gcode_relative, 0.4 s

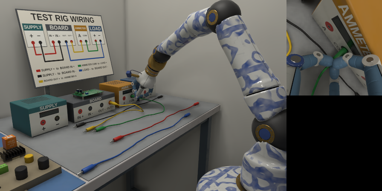R 682 -69 42, 56 6 -82, 50 -82 28, 1, tips 0 -11 133, 5 2 129, -9 5 134. Base. Camera -138 631 323, 72 -65 -25, -67 -74 0

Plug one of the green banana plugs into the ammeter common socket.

G91 G1 X7.2 Y1.0 Z0.3 A0.0 B0.0 C0.0 S0.0
